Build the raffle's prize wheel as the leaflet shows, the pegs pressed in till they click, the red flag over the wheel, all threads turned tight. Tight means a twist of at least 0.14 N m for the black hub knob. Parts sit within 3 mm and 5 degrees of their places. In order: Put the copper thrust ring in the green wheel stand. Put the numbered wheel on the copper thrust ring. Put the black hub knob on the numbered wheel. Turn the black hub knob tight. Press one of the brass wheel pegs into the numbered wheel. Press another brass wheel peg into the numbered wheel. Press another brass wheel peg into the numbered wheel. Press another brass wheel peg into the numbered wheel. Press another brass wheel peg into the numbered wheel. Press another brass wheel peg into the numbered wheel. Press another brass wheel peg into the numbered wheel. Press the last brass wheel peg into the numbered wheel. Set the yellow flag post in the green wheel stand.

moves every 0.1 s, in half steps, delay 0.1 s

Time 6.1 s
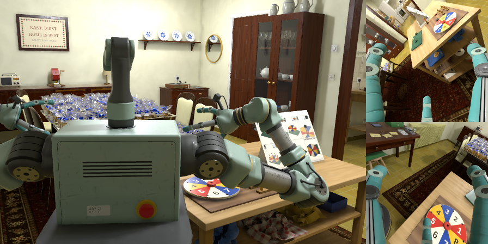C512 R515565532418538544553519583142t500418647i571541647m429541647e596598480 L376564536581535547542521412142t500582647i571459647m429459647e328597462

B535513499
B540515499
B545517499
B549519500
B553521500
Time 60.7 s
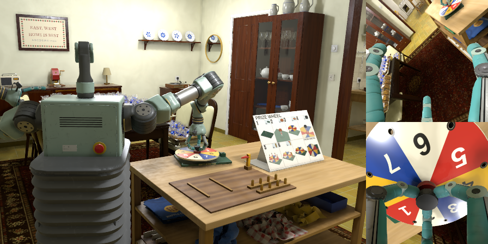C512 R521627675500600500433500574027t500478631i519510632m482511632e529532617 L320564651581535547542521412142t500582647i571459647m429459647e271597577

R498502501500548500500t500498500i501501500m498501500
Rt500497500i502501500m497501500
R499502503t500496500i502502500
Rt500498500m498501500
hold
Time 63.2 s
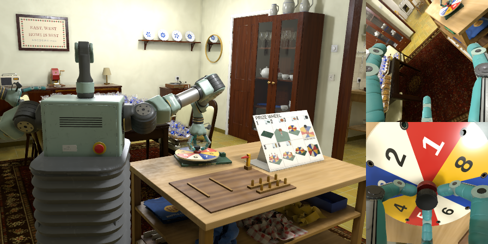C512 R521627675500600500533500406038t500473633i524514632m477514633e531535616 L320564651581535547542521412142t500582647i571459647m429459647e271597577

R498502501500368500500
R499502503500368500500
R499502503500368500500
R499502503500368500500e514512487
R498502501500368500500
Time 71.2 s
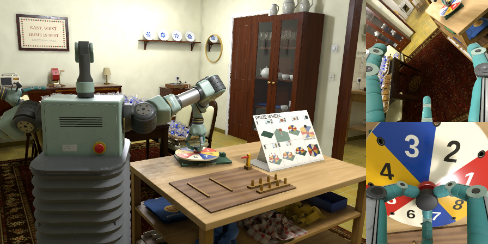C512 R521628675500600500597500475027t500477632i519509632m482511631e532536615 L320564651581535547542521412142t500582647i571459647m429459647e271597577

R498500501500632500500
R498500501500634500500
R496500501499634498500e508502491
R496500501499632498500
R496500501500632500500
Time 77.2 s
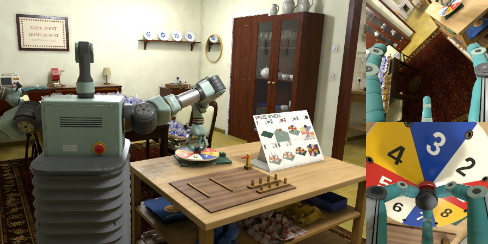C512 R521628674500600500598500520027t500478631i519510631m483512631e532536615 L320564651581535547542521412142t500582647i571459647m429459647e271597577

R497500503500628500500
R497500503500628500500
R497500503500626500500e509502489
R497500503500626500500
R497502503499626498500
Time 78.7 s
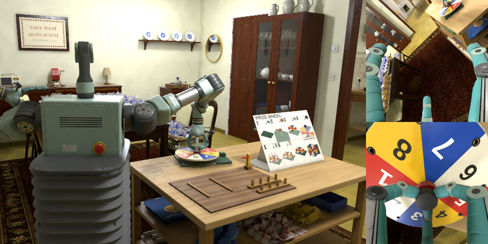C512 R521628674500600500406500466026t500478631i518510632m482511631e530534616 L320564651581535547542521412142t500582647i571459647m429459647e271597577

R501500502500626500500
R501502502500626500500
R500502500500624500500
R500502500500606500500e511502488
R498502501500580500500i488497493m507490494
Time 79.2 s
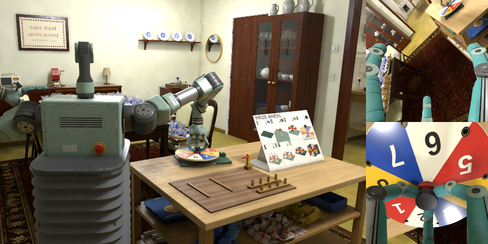C512 R521628675500600500419500559027t500478631i520509632m484513631e529533617 L320564651581535547542521412142t500582647i571459647m429459647e271597578

R497502499500546500500
R497500499500522500500i486499493m505488494
hold
Ri484500493
R496502501
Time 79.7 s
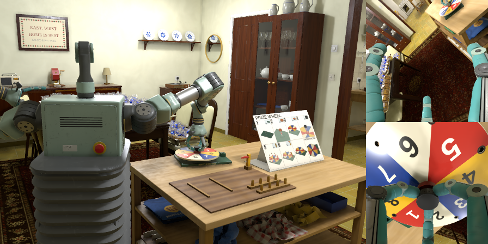C512 R522628675500600500446500584027t500478631i521507632m484513631e529533617 L320564651581535547542521412142t500582647i571459647m429459647e271597577

R496502501500500500500t500505497i490498495m506493496
R496502501500490500500t500502499i496500499m502497499
R498502501500480500500t500499500i501500500m501500500
R498500501500480500500t500498500i502501500m499501500
R496498501500488500500t500497500i503502500m498501500
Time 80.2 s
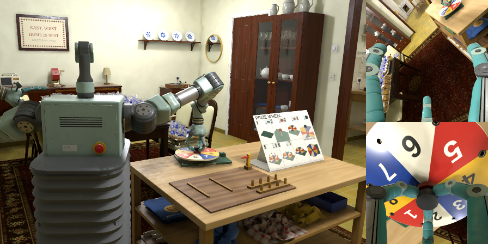C512 R521628674500600500439500580030t500477631i522508632m482514632e529533617 L320564651581535547542521412142t500582647i571459647m429459647e271597577

R496482501t500496500i504502499m497502499
R499464498500498500500i503502500
R508446487500496500500
R521438468497494499500t500506501i495502501m501496501
R540450438497490499500
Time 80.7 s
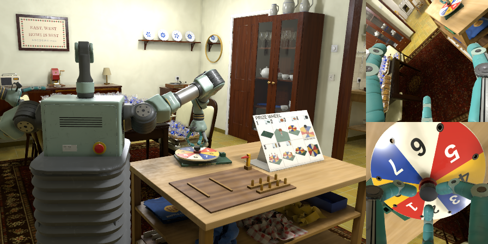C512 R522621673500600501436500577038t500473631i525510632m479515631e530530614 L320564651581535547542521412142t500582647i571459647m429459647e271597577

R557470413499488498500t500505501i495500500m502496501
R566490397500486500500t500503500i495498500m503497500
R567498392498486501500t500502500i496498500m503498500
R565502393498484501500t500499499i498499499m502499499
R564504396497484499500t500503498i494497497m506497497
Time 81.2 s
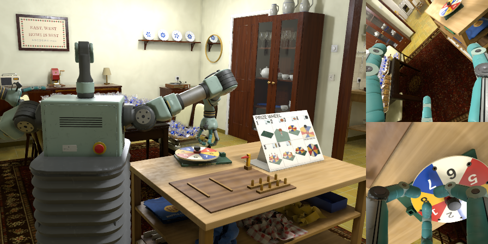C512 R536615652500600501429499570024t500480632i518510632m482510632e541528591 L320564651581535547542521412142t500582647i571459647m429459647e271597577

R564506396497486499500t500499500i498499499m501499499
R567504394497486499500t500503499i495497498m505497498
R569502392497486499500t500500502i502501502m498501502
R569502392497486499500t500502500i498499500m502499500
R569502392497486499500t500499501i503502502m497502502
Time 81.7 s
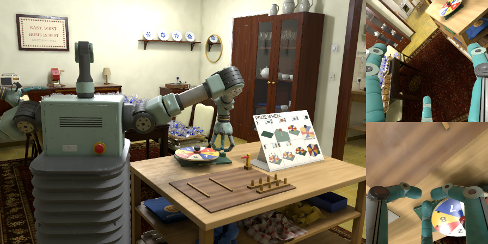C512 R551615627500600501421499561018t500481632i514508631m485508631e544524568 L320564651581535547542521412142t500582647i571459647m429459647e271597577

R569500394497486499500
R567500394499486498500t500499501
R567502394499486498500
R567508394499486498500
R566518397497486499500
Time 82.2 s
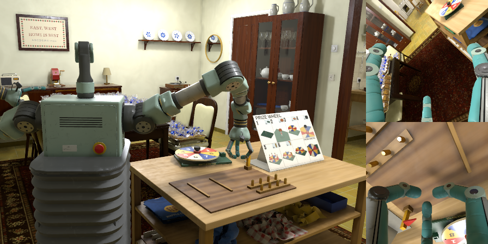C512 R569615599500600501414500551022t500481633i516509632m483510632e539519548 L320564651581535547542521412142t500582647i571459647m429459647e271597578

R557534408497486499500e506532449
R547552422497488499500
R529562450500490500500
R516564473499492498500
R504552492
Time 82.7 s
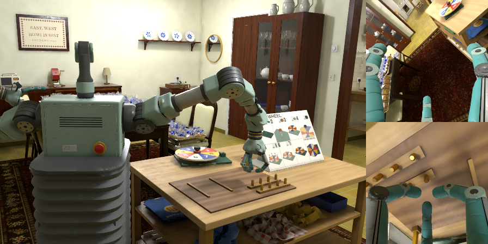C512 R579625584500600501410499543022t500481633i516509632m483510632e540524541 L320564651581535547542521412142t500582647i571459647m429459647e271597578

R500538500497498499500
R497520503
hold
R496502501
hold
hold
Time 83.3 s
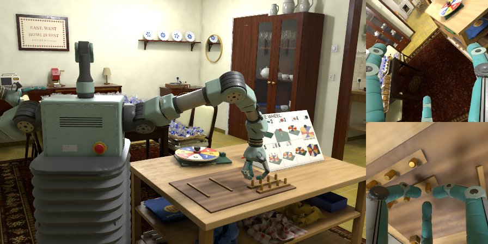C512 R579631583500600500409500542022t500481633i516509632m483510632e542528542 L320564651581535547542521412142t500582647i571459647m429459647e271597578

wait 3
R495500504
hold
hold
R496500501
hold
hold
R495504498
R496510495
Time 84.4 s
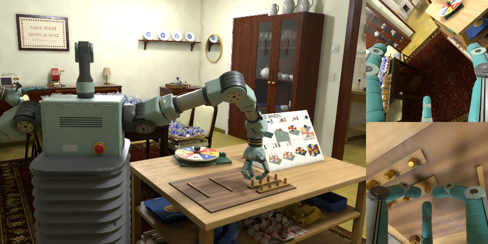C512 R579631583500600500409500542022t500481633i516509632m483510632e542528542 L320564651581535547542521412142t500582647i571459647m429459647e271597578

R496524495
R496534499t500505500i496498500m503498500
R496534501t500506500m504498500
R497524503i496498500m504498500
R497512503t500504500i496497500m504498500
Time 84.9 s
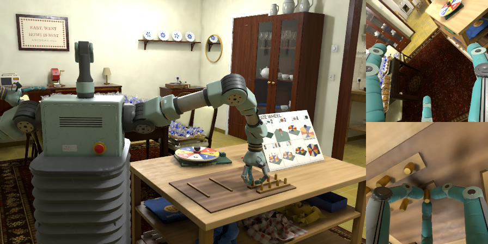C512 R579636582500600500409500542015t500485633i513508633m486508632e543530543 L320564651581535547542521412142t500582647i571459647m429459647e271597578

Rt500504500i496497500m504498500
Rt500504500i496497500m504498500
Rt500503498i496498497m504498497
Rt500509492i486493488m513492489
R496500501t500515486i479488479m520488480
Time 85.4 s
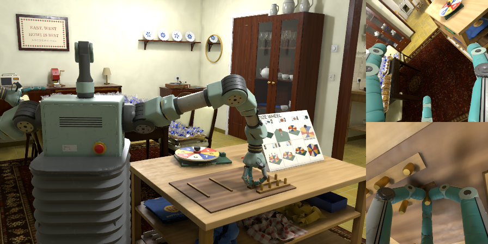C512 R579637582500600500409500542008t500489633i510506633m489506633e544531544 L320564651581535547542521412142t500582647i571459647m429459647e271597578

R496490501t500512491i483490485m517490486
R496474501i484490486m517491486
R494450502
R494430506m518492486
R483412529e480466486
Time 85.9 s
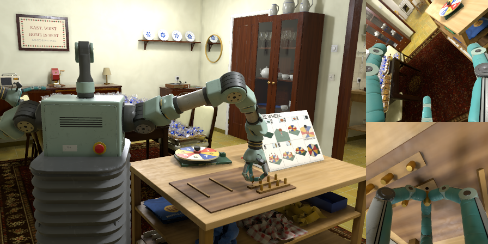C512 R579631582500600500409500542006t500490632i509506632m489505632e542528543 L320564651581535547542521412142t500582647i571459647m429459647e271597578

R466406556
R445424593
R431452619t500512491i484489485m519492485
R423480634t500514489i482488482m521490482
R421494639t500511492i485489486m518492486
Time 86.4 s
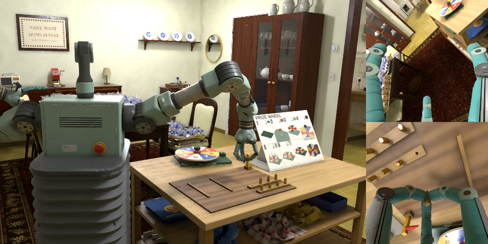C512 R569615599501600499409501542006t500490632i509506632m489505632e539519547 L320564651581535547542521412142t500582647i571459647m429459647e271597578

R421500639
R418502638e525542578
R418502638e522550583
R420502637
R427502627m518493485
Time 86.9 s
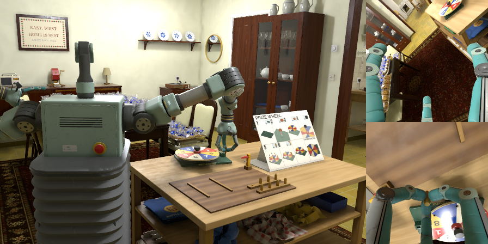C512 R552614631500600499409501542006t500490632i509506632m489505632e544525567 L320564651581535547542521412142t500582647i571459647m429459647e271597578

R435500613t500513490i483488484m521492483
R441498605t500515488i480486480m523490480
R442498602t500516487i479485478m524489478
R443498604e464486593
R437498613e447472603
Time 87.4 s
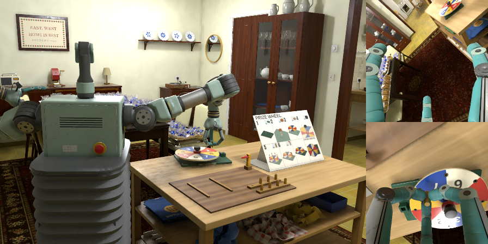C512 R539615655500600498409501542006t500490632i509506632m489505632e543532590 L320564651581535547542521412142t500582647i571459647m429459647e271597578

R431498625e433478614
R425500638
R420502644
R424508636504500501500
R431518619m525490478
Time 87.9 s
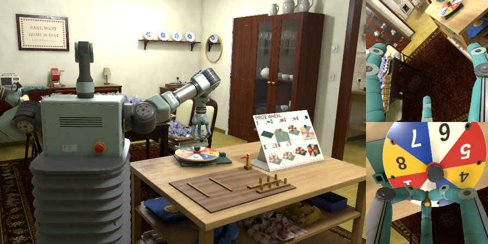C512 R523615684500600498409501542006t500490632i509506632m489505632e526529619 L320564651581535547542521412142t500582647i571459647m429459647e271597577

R447532592
R466546560
R483550531
R494542513
R498528505t500513490i483487483m522493482
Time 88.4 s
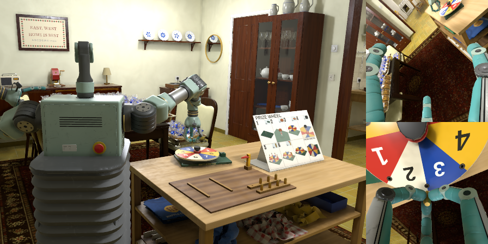C512 R515624699500600499409500542006t500490632i509506632m489505632e512537636 L320564651581535547542521412142t500582647i571459647m429459647e271597577

Rt500511492i486488486m519494485
R497506503
hold
hold
hold
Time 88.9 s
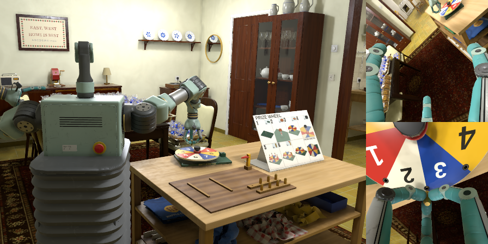C512 R514626700500600500409500542006t500490632i509506632m489505632e512539637 L320564651581535547542521412142t500582647i571459647m429459647e271597577

hold
hold
R500502500
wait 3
R497508503
R497512503
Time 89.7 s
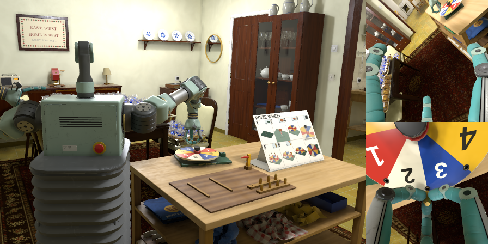C512 R515626700500600500409500542006t500490632i509506632m489506632e512539636 L320564651581535547542521412142t500582647i571459647m429459647e271597577

R497516503
R497514503i485488486m520495485
R498512501
R498512501
R498516501e502502499
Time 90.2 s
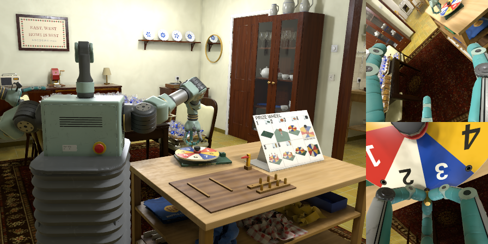C512 R515628700500600500409500542006t500490632i510506632m490507632e512541637 L320564651581535547542521412142t500582647i571459647m429459647e271597577

R498520501e494500506
R498522501i483489485m517492486e488496508
R498524501t500513491i480490482m517490484e488498508
R498528501t500514489i477489479m519488481e485500512
R498528501t500516488i475488477m521487479e485500512
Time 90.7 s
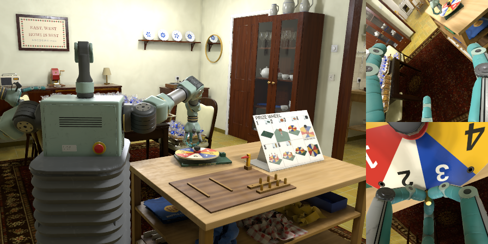C512 R514631700500600501409500542007t500490631i512504632m492508631e509540639 L320564651581535547542521412142t500582647i571459647m429459647e271597577

R499526503
Rt500516487i475489478m520485479
hold
hold
R498512501
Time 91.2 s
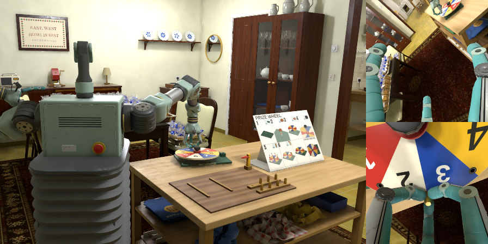C512 R515632700500600501409499542007t500490631i512504632m492508631e505539641 L320564651581535547542521412142t500582647i571459647m429459647e271597578

R498502501t500513490i480491484m516488485
R498498501t500505497i492497496m506495496
R498494501t500499500i500500501m500501500e517494488
Rt500498500i502501500m498501500
R497494499t500496500i503502500m497502500
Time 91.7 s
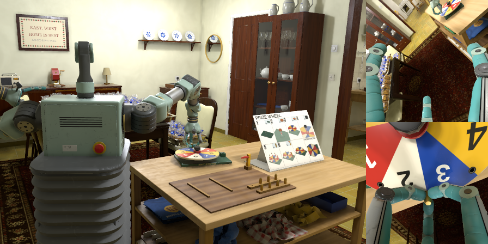C512 R515631700500600500409500542009t500489632i513504633m491508632e505538640 L320564651581535547542521412142t500582647i571459647m429459647e271597578

R496482501t500496499i503502499m497502499
R498464501t500495500i503504500m495502500
R505442490t500496501m495500501e528464469
R514428472i501503500e545452453
R535436437i500502500
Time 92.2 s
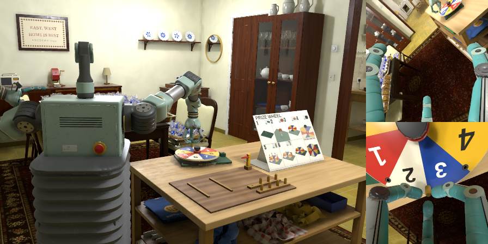C512 R516621698500600500409500542020t500482632i517508632m485510632e509532636 L320564651581535546542521411142t500582647i571459647m429459647e271597577

R553454403
R567478380t500499500
R568492373
R568500373
R568504373
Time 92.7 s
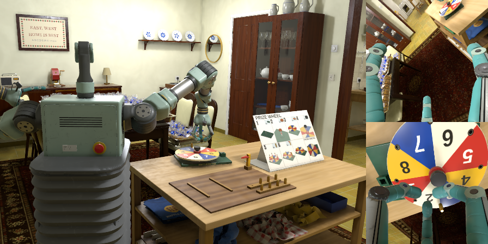C512 R529614675500600501409499542021t500481632i516509632m484510632e522521618 L320564651581535547542521412142t500582647i571459647m429459647e271597577

R568504373
R568504373
R570504372m499500500
R570504372
R572502372
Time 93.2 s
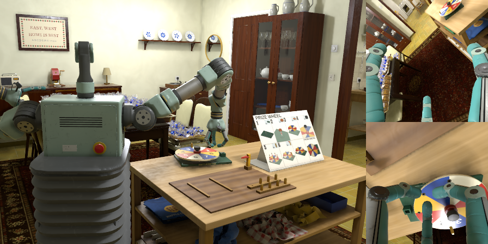C512 R545615645500600501409499542022t500481632i516509632m484510632e535517591 L320564651581535547542521412142t500582647i571459647m429459647e271597577

R572502372
R574500371
R574500371
R573500373
R573502373
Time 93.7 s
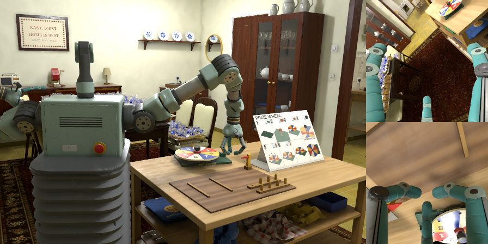C512 R561615616500600501409499542022t500481632i516509632m483510632e537513567 L320564651581535547542521412142t500582647i571459647m429459647e271597577

R573500373
R570502372497500499500
R570508372
R568518377
R559536395
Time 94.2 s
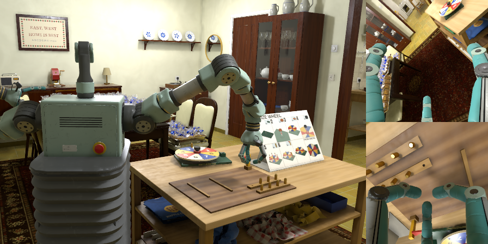C512 R578615586500600501409499542022t500481632i516509632m483510632e536513549 L320564651581535547542521412142t500582647i571459647m429459647e271597578

R545552417
R527564449
R514562474
R504552492
R497536499
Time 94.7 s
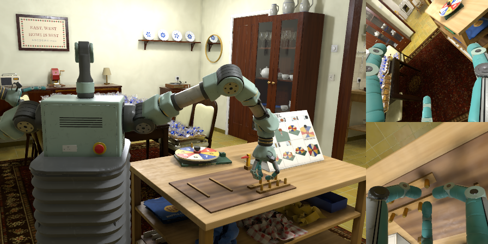C512 R586627571500600500409499542022t500481632i516509632m483510632e539522542 L320564651581535547542521412142t500582647i571459647m429459647e271597578

R496520501
hold
hold
hold
R495520504
R493536504t500504500i497498500m503498500
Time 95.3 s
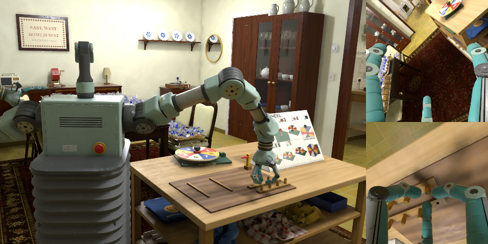C512 R586631570500600500409500542022t500481632i516509632m483510632e541524543 L320564651581535547542521412142t500582647i571459647m429459647e271597578

R493540504t500505500i496498500m504498500
R497528503m504498500
R496516501t500504500i496498500m504498500
Rt500504500i496498500m504498500
Rt500504500i496498500m504497500
